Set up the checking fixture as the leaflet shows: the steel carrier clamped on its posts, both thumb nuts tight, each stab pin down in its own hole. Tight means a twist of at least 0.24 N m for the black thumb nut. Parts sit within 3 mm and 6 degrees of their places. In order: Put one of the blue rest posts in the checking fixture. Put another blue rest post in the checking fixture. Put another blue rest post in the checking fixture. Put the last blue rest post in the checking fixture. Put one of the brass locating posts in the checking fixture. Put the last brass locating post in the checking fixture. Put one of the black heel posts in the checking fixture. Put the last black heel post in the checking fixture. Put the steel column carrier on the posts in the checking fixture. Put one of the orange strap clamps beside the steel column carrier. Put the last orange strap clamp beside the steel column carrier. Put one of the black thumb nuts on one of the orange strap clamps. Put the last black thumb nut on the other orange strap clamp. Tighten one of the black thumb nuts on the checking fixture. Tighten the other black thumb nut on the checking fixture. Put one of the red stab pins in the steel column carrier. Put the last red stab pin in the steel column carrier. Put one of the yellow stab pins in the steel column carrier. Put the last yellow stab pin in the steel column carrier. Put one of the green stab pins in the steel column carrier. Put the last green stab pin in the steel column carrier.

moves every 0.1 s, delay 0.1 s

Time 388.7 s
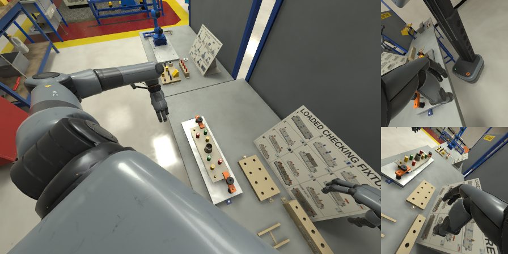C556 R616620259500600500473500596070t517503624i528590625m506590624r487541566e602518170 L458646365500600500456500590042t517483624i526424625m506424624r487460566e407563322

hold
hold
hold
hold
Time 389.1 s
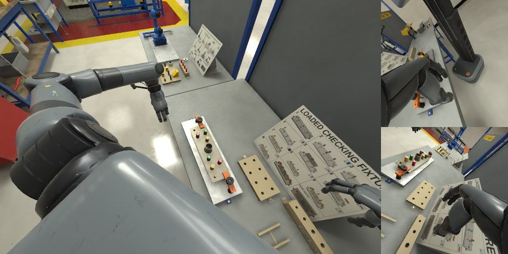C556 R615620259500600500473500596070t517503624i528590625m506590624r487541566e602518170 L458646365500600500456500590042t517483624i526424625m506424624r487460566e407563322

hold
hold
hold
hold
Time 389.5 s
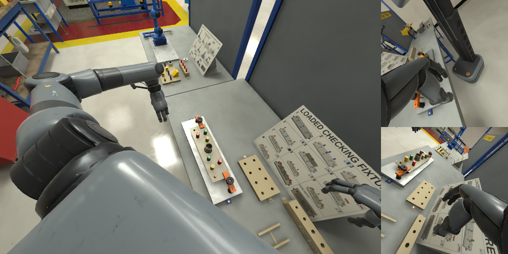C556 R615620259500600500473500596070t517503624i528590625m506590624r487541566e602518170 L458646365500600500456500590042t517483624i526424625m506424624r487460566e407563322

hold
hold
